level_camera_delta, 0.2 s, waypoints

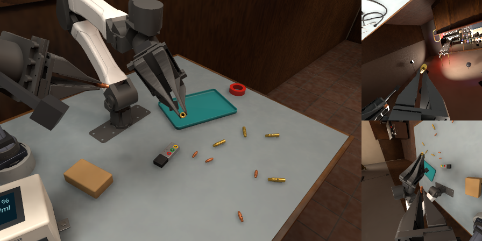R -117 203 334, 53 51 67, -24 86 -45, 6. L 14 287 391, 32 7 -94, 84 -48 25, 9. Camera 527, 3 62 78, 100 -5 0

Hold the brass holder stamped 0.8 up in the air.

R500500501500500501496 L472483498495516477495
